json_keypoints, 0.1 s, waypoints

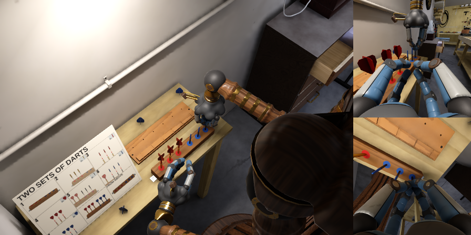R 521 -133 110, 0 0 -100, -28 -96 0, 0, tips 0 -8 178, 10 -2 179, 3 10 178, -8 3 178. L 442 80 109, 43 -90 -2, -63 -31 71, 18, tips 0 19 179, 18 0 178, 0 -19 179, -19 0 179. Base. Camera 46 575 1431, 37 -40 -84, -70 -71 3
{"right": {"points": [520.8, -133.1, 230.5, 524.1, -123.3, 110.5, 518.5, -142.5, 110.5], "thumb": [0.0, -8.4, 178.3], "index": [10.0, -2.2, 179.0], "middle": [3.2, 10.2, 178.2], "ring": [-8.3, 2.5, 178.4]}, "left": {"points": [391.3, 188.1, 111.3, 430.4, 73.6, 122.6, 454.4, 85.5, 95.8], "thumb": [0.0, 18.8, 178.6], "index": [18.3, 0.2, 178.4], "middle": [-0.1, -18.7, 178.7], "ring": [-18.7, -0.1, 179.0]}, "base": [0.0, 0.0, 0.000]}

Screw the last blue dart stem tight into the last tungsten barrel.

{"right": {"points": [519.0, -133.2, 223.0, 522.1, -123.5, 103.1, 516.2, -142.7, 103.0], "thumb": [0.0, 0.4, 173.3], "index": [-6.7, 0.1, 169.2], "middle": [-0.5, -4.7, 169.4], "ring": [7.0, -0.2, 169.1]}, "left": {"points": [391.9, 188.8, 110.6, 430.3, 74.2, 122.4, 454.7, 85.9, 95.5], "index": [18.5, -0.3, 178.2], "middle": [-0.4, -18.6, 178.4], "ring": [-17.8, 1.2, 178.9]}, "base": [0.3, -0.2, 0.000]}
